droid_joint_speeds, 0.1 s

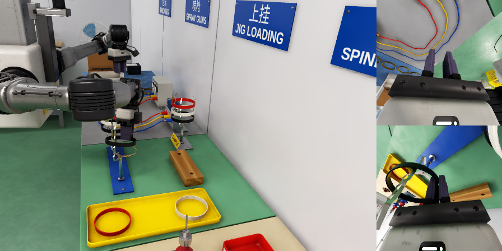R joints 105 42 -107 127 97 -91 -78, 390 -191 156, -8 -22 -97, 33 91 -23, 5. L joints 98 63 -71 135 112 -105 25, 341 260 289, 0 -1 -100, -77 -64 0, 20. Torso joints 317. Camera 447 -1135 623, 16 90 -41, 99 -15 6

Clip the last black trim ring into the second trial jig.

[-0.03, 0.07, -0.07, 0.05, -0.05, -0.08, -0.02, 1.00, 0.00, 0.00, 0.00, 0.01, 0.00, 0.00, 0.01, 0.78, 0.000]
